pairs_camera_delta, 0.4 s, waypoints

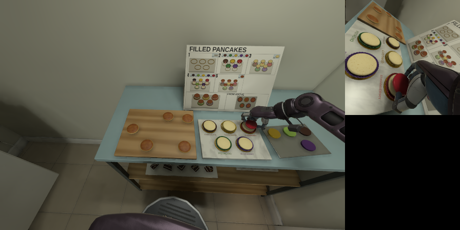R 347 44 568, 0 63 77, -81 -46 37, 27, tips 13 13 91, 13 67 91, 5 38 53, -9 36 47, -18 35 43. Base. Camera 506, 0 -63 -77

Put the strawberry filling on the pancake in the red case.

position x=-3 y=+6 z=+9 rotation rx=+0.2 ry=+0.0 rz=+0.1 grip=-16 thumb thumb_x=+0 thumb_y=+7 thumb_z=-2 index index_x=+1 index_y=-8 index_z=-2 middle middle_x=+0 middle_y=+0 middle_z=+1 ring ring_x=+0 ring_y=+0 ring_z=+0 little little_x=+0 little_y=+0 little_z=+0 | base forward=+0 left=+0 turn_left=+0.0
